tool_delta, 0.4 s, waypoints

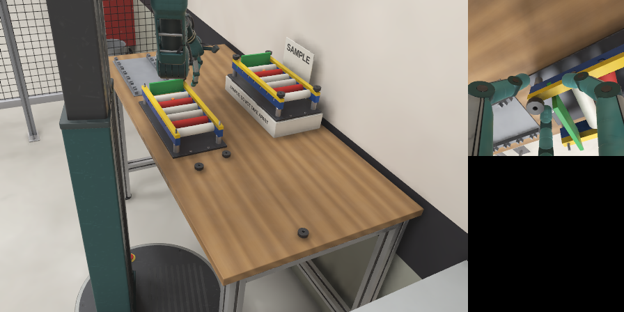R -117 665 1426, 0 100 -1, -52 0 -85, 53, tips 0 -34 152, 29 17 153, -32 18 153. Base. Camera 756, 4 57 82, 100 -7 0

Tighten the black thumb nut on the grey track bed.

R490472500500500500489t500500500i500500500m505497499 B500500500
